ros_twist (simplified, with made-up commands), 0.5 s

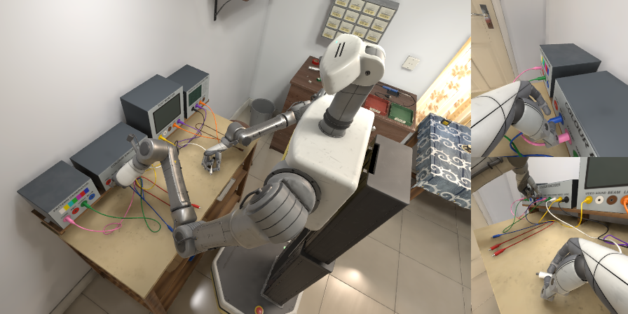R 442 -109 767, -31 55 -78, 88 47 -2, 0, tips 18 41 122, 19 62 123, 7 47 75, -11 43 67. L 683 203 890, 55 -15 -82, -1 -98 17, 7, tips 17 -35 122, 18 -68 123, 7 -48 68, -11 -47 61. Base. Camera 97 532 1744, 22 -61 -76, -87 -48 13

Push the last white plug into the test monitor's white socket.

right_twist: {linear: {x: 0.068, y: 0.003, z: 0.128}, angular: {x: -0.23, y: 0.34, z: -0.98}}
right_gripper: {position: 0.000}
right_thumb: {thumb_x: 0.000, thumb_y: 0.000, thumb_z: 0.000}
right_index: {index_x: 0.000, index_y: 0.000, index_z: 0.000}
right_middle: {middle_x: 0.000, middle_y: 0.000, middle_z: -0.009}
right_ring: {ring_x: 0.000, ring_y: 0.003, ring_z: -0.009}
left_twist: {linear: {x: -0.147, y: 0.016, z: 0.046}, angular: {x: 0.00, y: 0.11, z: -1.51}}
left_gripper: {position: 0.006}
left_thumb: {thumb_x: -0.001, thumb_y: -0.001, thumb_z: 0.002}
left_index: {index_x: 0.000, index_y: 0.000, index_z: 0.002}
left_middle: {middle_x: 0.000, middle_y: 0.003, middle_z: 0.021}
left_ring: {ring_x: 0.000, ring_y: 0.007, ring_z: 0.019}
cmd_vel: {linear: {x: 0.000, y: 0.000}, angular: {z: 0.000}}
